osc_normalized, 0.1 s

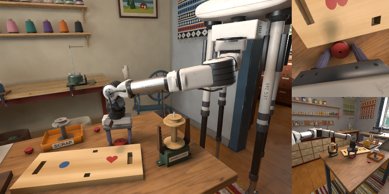R 790 -207 15, 0 0 -100, 76 -65 0, 70. Base. Camera 1096 280 385, -66 -69 -30, -71 70 -5

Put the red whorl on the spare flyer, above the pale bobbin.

[0.000, 0.000, 0.000, 0.000, 0.000, 0.000, 0.20, 0.000, 0.000, 0.000]
